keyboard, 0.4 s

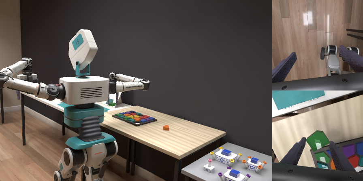R -187 544 2154, 0 100 0, 93 0 36, 69. L -784 429 1759, 0 100 0, 61 0 79, 128. Base. Camera 656, 1 19 98, 100 -5 0

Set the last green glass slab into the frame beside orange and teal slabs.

R> x8 L> w1 B -62 2 -4.6
